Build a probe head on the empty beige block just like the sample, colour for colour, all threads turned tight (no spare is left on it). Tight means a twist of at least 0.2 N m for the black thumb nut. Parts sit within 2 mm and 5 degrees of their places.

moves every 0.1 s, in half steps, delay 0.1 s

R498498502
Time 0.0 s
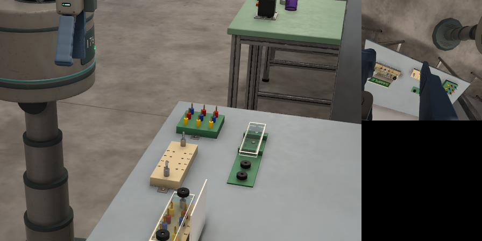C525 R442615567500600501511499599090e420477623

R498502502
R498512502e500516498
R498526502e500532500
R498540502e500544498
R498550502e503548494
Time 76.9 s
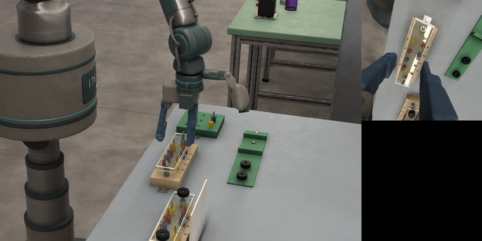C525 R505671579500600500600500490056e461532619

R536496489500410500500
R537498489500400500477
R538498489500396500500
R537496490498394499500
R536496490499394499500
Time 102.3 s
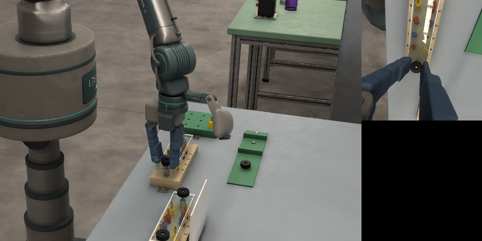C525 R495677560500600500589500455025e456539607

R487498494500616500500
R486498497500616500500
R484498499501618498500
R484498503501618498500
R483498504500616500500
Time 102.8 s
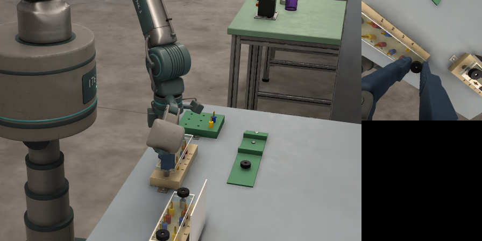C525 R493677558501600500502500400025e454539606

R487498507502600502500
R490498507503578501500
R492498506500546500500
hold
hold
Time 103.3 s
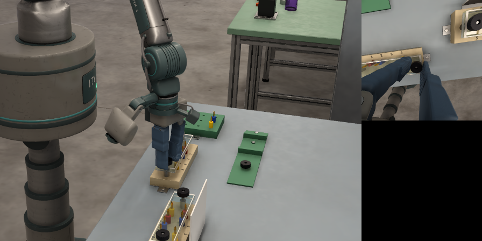C525 R491677559501600499437500423025e453538606

R497498503501498502500
hold
hold
R497498503500498500508
hold
hold
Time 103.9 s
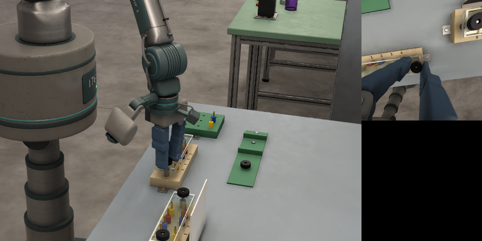C525 R491677559500600500437500422025e454538606

hold
R498496501500498500500
R499492498500482500500
R499488496500462500500
R504490495500432500500
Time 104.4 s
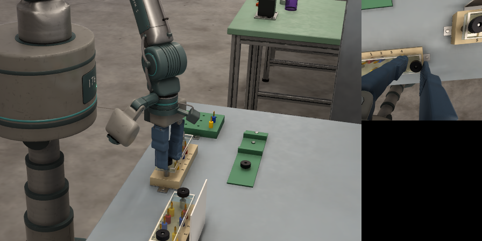C525 R490677559500600500444500417033e453538606

R510494497498404501500
R513498501498390501500
R515498503498388500500
R512496506500388500500
R510496508500388500500
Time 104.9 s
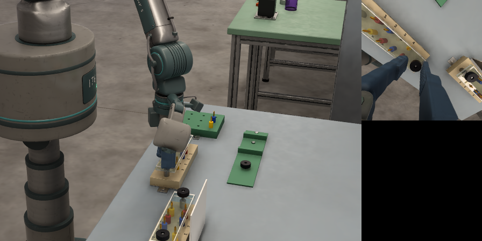C525 R494676558500600500532500405033e455539606

R510496511498388499500
R508496513498388499500
R505496514500388500500
R502498515500388500500
R499498517500388500500
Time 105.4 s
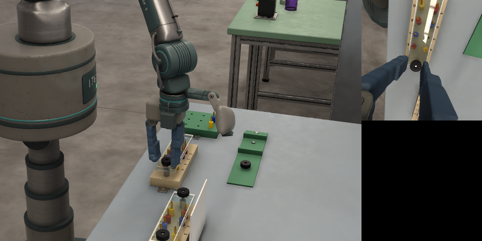C525 R496676561500600500598500480033e456538608

R496496517500390500500
R494496515500390500500
R491498514499388502500
R488498514499388502500
R487498512499388501500
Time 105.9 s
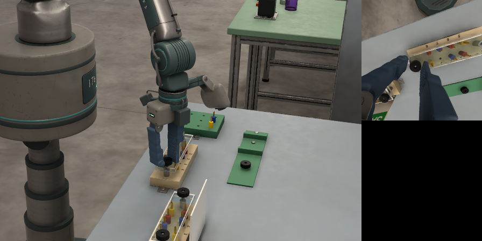C525 R495676564500600500567500574033e456537609

R485496506500388500500
R484496503500388500500
R484496501498388502500
R484498500498388502500
R484498497500390502500
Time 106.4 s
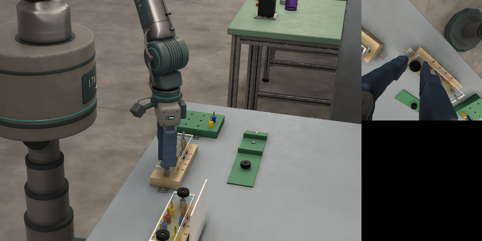C525 R491676565500600499470501595033e455535609

R485498494499390502500
R490498490499388502500
R490498490499388501500
R493496488498388501500
R496496489498390501500
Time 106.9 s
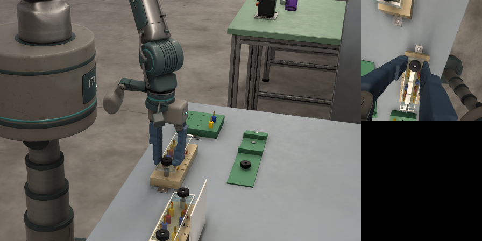C525 R489676562501600500403501523033e453535608

R503500492498412502500
R504504494498440502490
R504502499500468500500
hold
hold
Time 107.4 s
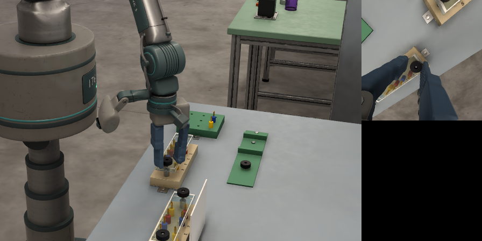C525 R490677560500600500407500464027e453537606

R497498503498504499497
R496498505498528499500
R496498509500556500500
R497498511502586499500
R498498514502606498500
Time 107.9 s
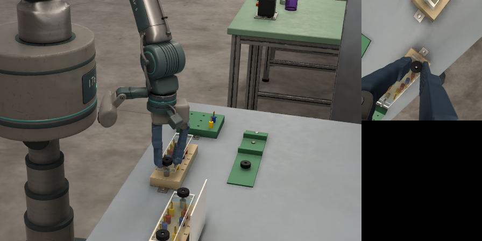C525 R490677561500600499400500491025e453537607

R500498514502616498500
R503498514502618498500
R505498511502618499500
R507496510502616499500
R509496508501616498500
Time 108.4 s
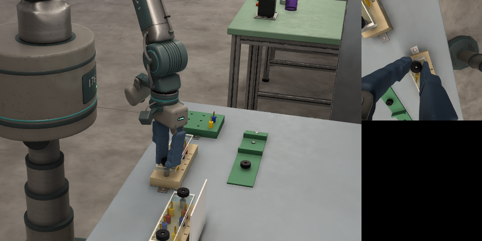C525 R491677564500600499445500583025e454536608

R509496505502618496500
R510496503501618496500
R510496500500618498500
R508496497500618498500
R507496495501616497500
